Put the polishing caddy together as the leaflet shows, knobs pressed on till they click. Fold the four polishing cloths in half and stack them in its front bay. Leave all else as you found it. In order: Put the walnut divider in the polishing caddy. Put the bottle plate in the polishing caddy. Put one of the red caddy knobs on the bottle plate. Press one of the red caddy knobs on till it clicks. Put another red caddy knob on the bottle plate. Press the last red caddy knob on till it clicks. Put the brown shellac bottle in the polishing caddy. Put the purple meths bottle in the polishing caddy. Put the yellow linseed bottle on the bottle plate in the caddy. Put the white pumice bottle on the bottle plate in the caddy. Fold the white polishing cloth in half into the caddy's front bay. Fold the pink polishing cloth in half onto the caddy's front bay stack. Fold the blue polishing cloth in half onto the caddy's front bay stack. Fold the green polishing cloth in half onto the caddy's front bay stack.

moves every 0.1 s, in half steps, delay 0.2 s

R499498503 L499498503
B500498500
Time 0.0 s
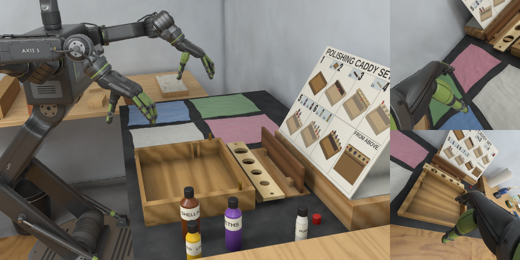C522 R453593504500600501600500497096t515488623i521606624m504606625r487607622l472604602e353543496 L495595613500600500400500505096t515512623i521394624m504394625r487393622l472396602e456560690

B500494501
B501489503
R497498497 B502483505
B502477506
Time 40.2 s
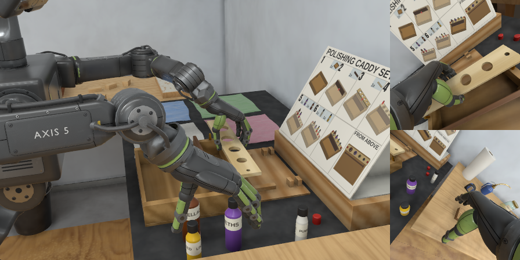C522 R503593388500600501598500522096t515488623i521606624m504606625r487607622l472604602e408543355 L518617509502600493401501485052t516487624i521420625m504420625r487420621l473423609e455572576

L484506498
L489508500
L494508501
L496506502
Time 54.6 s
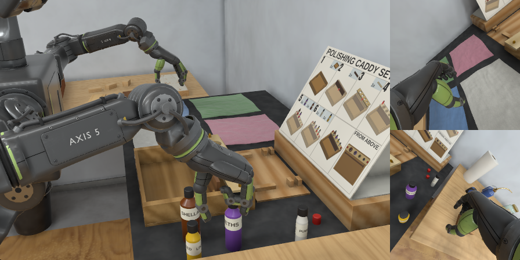C522 R510594397500600497597500522026t515517624i515574625m506543575r490540566l478539560e425561353 L474598604500600500402500480065t515493624i521413625m504413625r487413622l472410609e377567617

R543504549493502499500t500499500i500498500l501500500e601598542
R544502553493500499500t501514497i501487497l500500499e593572549
R542504552493500499500t500500501i500503500l500500501
R542504552493500499500i499504501
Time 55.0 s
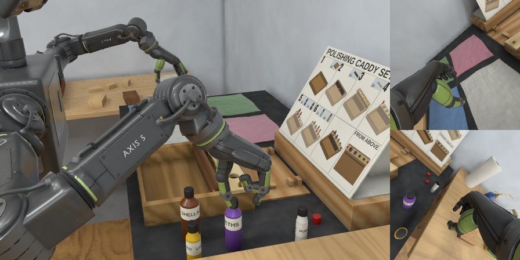C522 R519595407502600492598500521018t515523624i516568625m506543574r490540566l479539559e446581361 L474598603500600500402500480065t515493624i521413625m504413625r487413622l472410609e377567617

R541504550493500499500t499494501
R541504550493500499500
R541504550495500498500
R541504550495500498500
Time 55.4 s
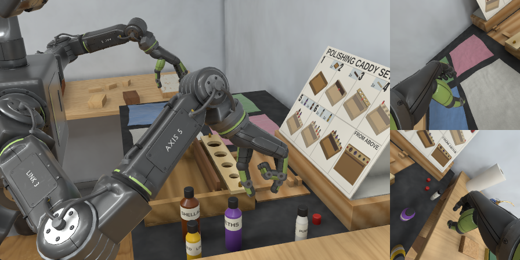C522 R529596418502599487598500521018t515524625i515570626m506543574r490540566l479539560e460586373 L474598604500600500402500480065t515493624i521413625m504413625r487413622l472410609e377567617

R540504548493500499500
R541502550493500499500
R541502550495500498500
R540504548495500498500
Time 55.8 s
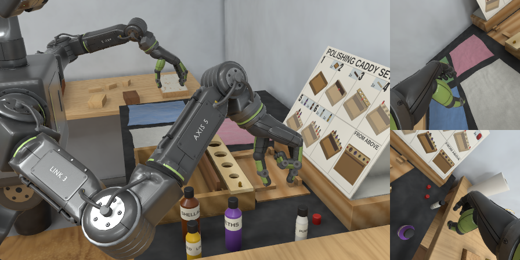C522 R538597429503598482598501521018t515524624i515570626m506543574r490540566l479539560e471587384 L474598604500600500402500480065t515493624i521413625m504413625r487413622l472410609e377567617

R542504547494500496500
R542506547494500496500
R541512545495500498500
R540520544496500500500
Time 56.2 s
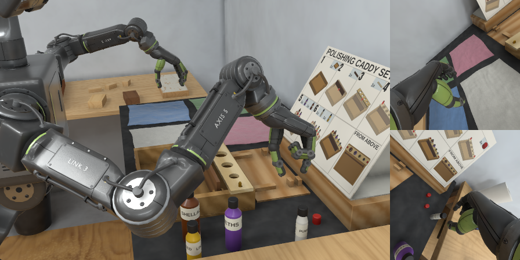C522 R548598440504597478598500521018t515524624i515570626m506543574r490540566l479539560e478587396 L474598604500600500402500480065t515493624i521413625m504413625r487413622l472410609e377567617

R539530540497500499500
R536538534
R533544527499500498500
R529548522
